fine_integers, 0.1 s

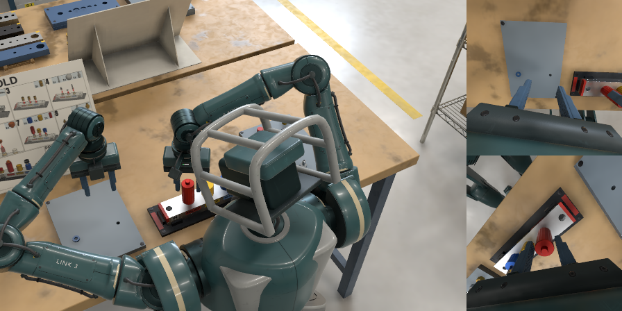R 325 34 96, 0 0 -100, 51 86 0, 42. L 378 242 145, 1 0 -100, -19 -98 0, 50. Base. Camera -505 400 1138, 60 -36 -72, -48 -87 3
32454,3402,9604,-8299,-30262,27,4198,37785,24168,14527,31253,-3072,100,5046,0,0,0

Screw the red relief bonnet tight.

32401,3480,9620,-853,-31377,41,4198,37776,24167,14527,31251,-3071,96,5046,-18,-5,1
